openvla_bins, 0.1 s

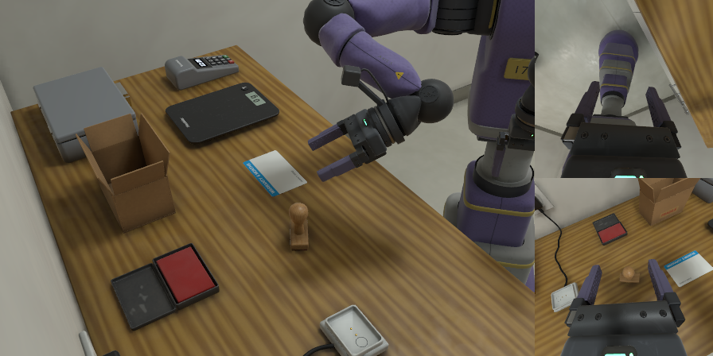R 82 -31 843, -86 45 23, -12 -62 77, 68. L 403 -11 874, 6 77 64, -96 -13 25, 68. Camera 687, -6 -77 -63

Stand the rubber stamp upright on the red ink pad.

128 131 131 128 128 128 255 128 132 131 128 128 128 255
